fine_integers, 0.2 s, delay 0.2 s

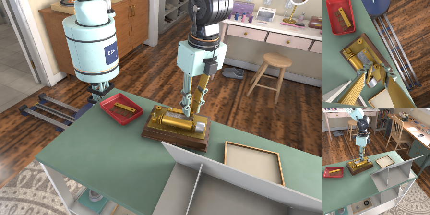R 760 -398 100, 0 0 -100, 61 80 0, 29. Base. Camera 872 -965 576, -29 71 -65, 91 41 4
75985,-39758,9983,-10026,-29753,4,2887,0,0,0

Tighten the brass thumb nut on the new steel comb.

75988,-39742,9960,91,-31398,9,2891,-6,-1,-1
